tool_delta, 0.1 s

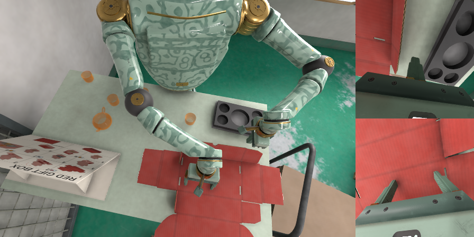R 113 754 65, -5 96 -29, -99 0 15, 96. L 334 703 237, 0 100 -1, 15 1 99, 0. Base. Camera 771, 3 90 43, 100 -4 0

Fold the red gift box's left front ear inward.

R497500511500499500500 L498497501500500500500 B500500500
